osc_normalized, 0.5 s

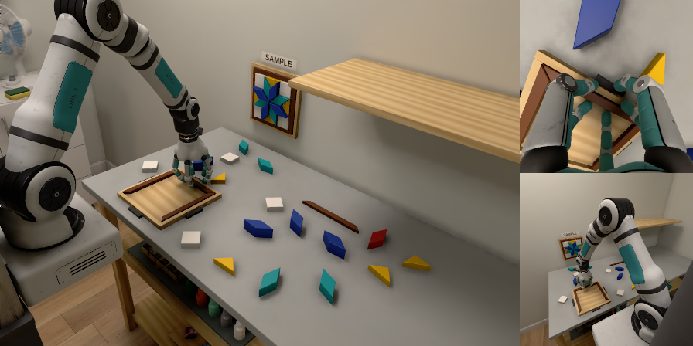R 554 135 31, 10 0 -99, -34 -94 -3, 50, tips 0 -33 147, 31 -10 147, 19 27 147, -20 27 147, -32 -10 147. Base. Camera -114 -735 722, 64 56 -52, 68 -73 4

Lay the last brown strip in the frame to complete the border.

[0.000, -0.004, 0.057, 0.000, 0.000, 0.000, 0.36, 0.000, 0.000, 0.000, 0.000, 0.000, 0.000, 0.000, 0.000, 0.000, 0.000, 0.000, 0.000, 0.006, 0.001, -0.006, 0.000, 0.000, 0.000]
